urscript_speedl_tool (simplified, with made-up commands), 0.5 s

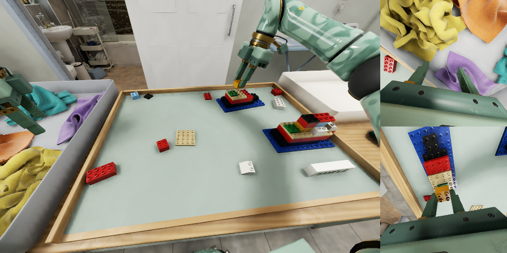R 193 232 466, -24 97 -6, 25 0 -97, 30. L -410 235 246, 0 100 0, -62 0 78, 69. Base. Head -14 46. Camera 351, 0 72 69, 100 0 0

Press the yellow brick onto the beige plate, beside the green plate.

right: speedl(in_tool([0.041, -0.001, 0.022, -0.01, -0.01, -0.03]), a=5)
right: rq_move(207)
left: speedl(in_tool([0.000, 0.000, 0.000, 0.00, 0.00, 0.00]), a=5)
left: rq_move(96)
set_base([0.000, 0.000, 0.000])
set_head([0.00, 0.00])
